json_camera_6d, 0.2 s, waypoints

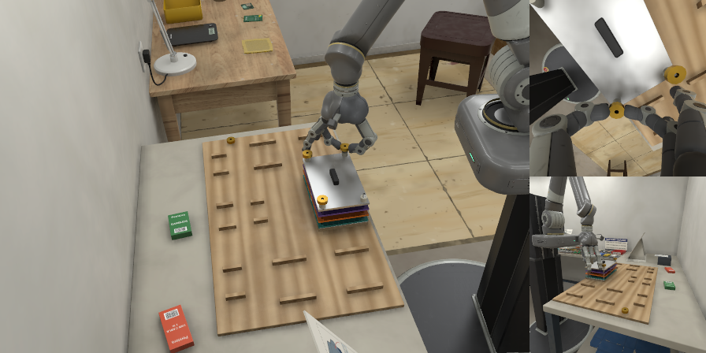R 208 -73 1392, 8 76 65, -87 -27 41, 19, tips 0 -24 157, 30 95 176, 0 19 160, -30 95 176. Base. Camera 966, -7 -76 -65
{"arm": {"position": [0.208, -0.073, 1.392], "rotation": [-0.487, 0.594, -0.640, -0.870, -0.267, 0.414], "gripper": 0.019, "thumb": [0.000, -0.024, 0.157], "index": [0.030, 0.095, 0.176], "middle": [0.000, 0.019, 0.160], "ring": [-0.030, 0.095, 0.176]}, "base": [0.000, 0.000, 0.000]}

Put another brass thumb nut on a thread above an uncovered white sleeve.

{"arm": {"position": [0.208, -0.071, 1.393], "rotation": [-0.487, 0.594, -0.640, -0.870, -0.268, 0.414], "gripper": 0.004, "thumb": [0.000, -0.020, 0.156], "index": [0.030, 0.096, 0.176], "middle": [0.000, 0.011, 0.157], "ring": [-0.030, 0.095, 0.176]}, "base": [0.000, 0.000, 0.000]}
